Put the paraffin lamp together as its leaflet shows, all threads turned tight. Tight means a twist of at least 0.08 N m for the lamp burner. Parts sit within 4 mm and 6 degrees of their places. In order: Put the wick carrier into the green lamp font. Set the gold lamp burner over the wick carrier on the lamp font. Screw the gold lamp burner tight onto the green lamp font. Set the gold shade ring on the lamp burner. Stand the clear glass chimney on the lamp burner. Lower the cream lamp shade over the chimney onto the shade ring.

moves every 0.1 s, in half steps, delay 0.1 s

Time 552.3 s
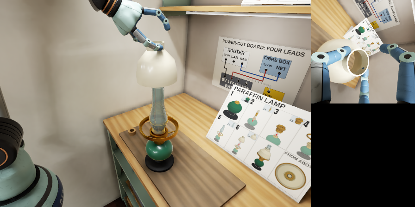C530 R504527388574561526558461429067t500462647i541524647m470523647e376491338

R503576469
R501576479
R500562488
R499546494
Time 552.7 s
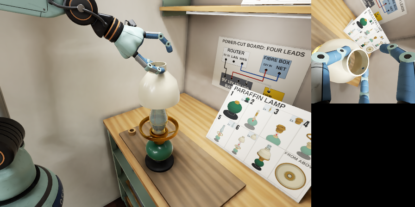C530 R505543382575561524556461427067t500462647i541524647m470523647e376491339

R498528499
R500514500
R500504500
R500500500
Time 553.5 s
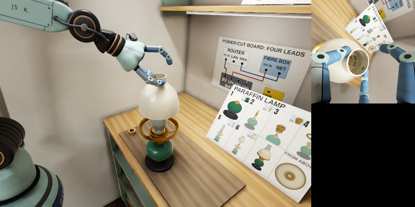C530 R505549382575562524556461427067t500462647i541524647m470523647e377491340

R501518498501502503500
R501526498
R500532500502500504500
R500534500502500504500
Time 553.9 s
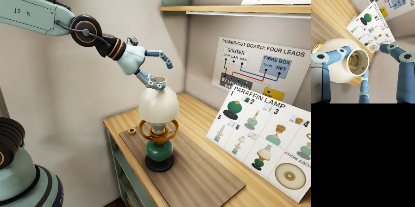C530 R505554381574563524556462427066t500462647i541524647m470523647e379490340

R500534500502500504500
R500534500501500503500
R498532499
R498530499
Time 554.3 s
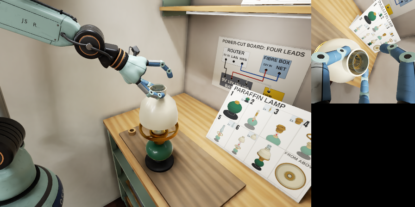C530 R505562381573564525557464426067t500462647i541524647m470523647e382490341

R498524499
R500512500
R500506500
hold
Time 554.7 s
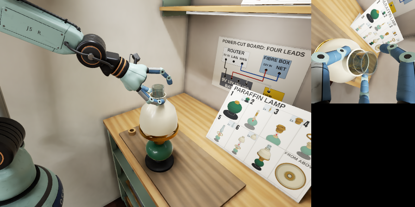C530 R505566381573564525557464426067t500462647i541524647m470523647e383490342

hold
hold
R500500500
R500502500
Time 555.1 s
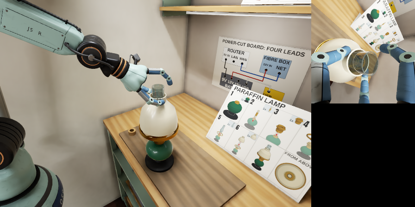C530 R505566381573564525557464426066t500462647i541524647m470523647e383490342

R500506500501500503500
R500506500
R500506500
R500506500
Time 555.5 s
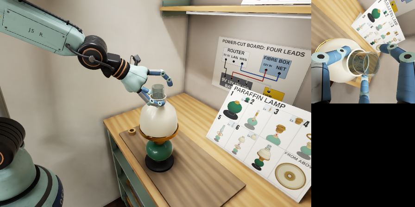C530 R505568381572565525557465426066t500462647i541524647m470523647e384490342

R500506500
R498508499
R498508499500502500500
R500506500
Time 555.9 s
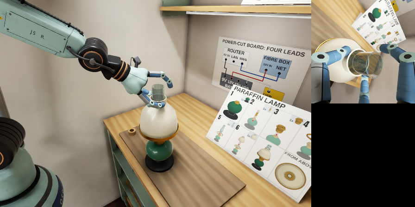C530 R505570381572565525557465426066t500462647i541524647m470523647e385490342

R500504500
R500504500
hold
hold
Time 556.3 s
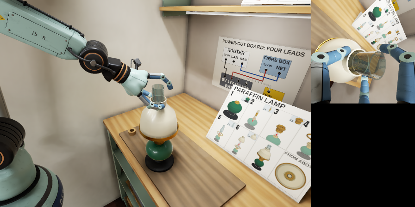C530 R505571381572565524557465426066t500462647i541524647m470523647e386490343

Rt500499500m507492498
Rm502497499
R500502500500502500500i501501500m499501500
R500500500t500499500i503502500m497502500
R500490500t500496500i505503500m495503500
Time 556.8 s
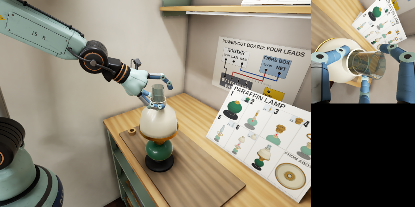C530 R505571381572565524556465425069t500460647i541524647m470524647e386490342

R501476498t500482500i514508500m479508499
R499462497t500476500i519510500m475510500
R497450498i512507499m481506499
R482436495504504500500i503501499
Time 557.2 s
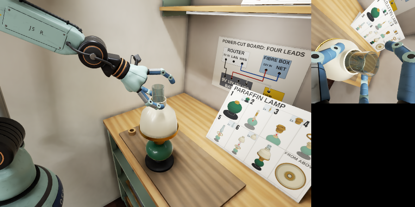C530 R505566381572565524556465425102t500443647i554532648m453531647e383490342

R462426489510508499500i498499499
R438424481516514501500
R424430474519518503500
R424444474518514502500
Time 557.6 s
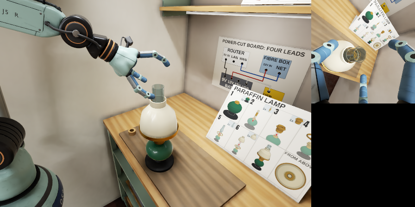C530 R497551379574563524551471419115t500435647i557533646m444533646e370491337

R435462479512510500500
R455478485506506502500
R472490492
R488498497
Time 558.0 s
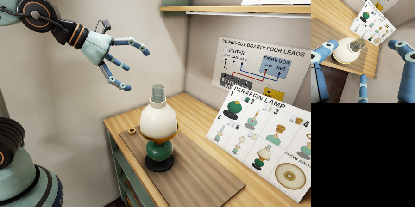C530 R482541374575561524544479413115t500435647i557533646m444533646e352496331

Rm500499500
hold
hold
hold
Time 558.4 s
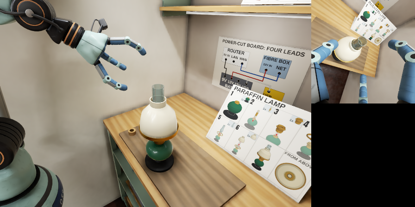C530 R481541373575562524545479413115t500435647i557533646m444532646e352497331

hold
hold
hold
hold
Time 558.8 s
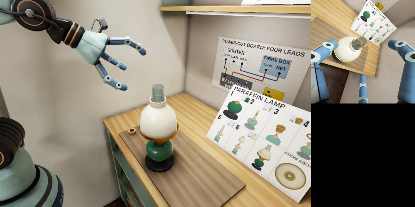C530 R481541373575562524545479413115t500435647i557533646m444532646e352496331

hold
hold
hold
hold
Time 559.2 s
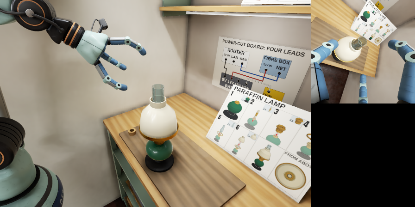C530 R481541373575562524545479413115t500435647i557533646m444532646e352496331

done
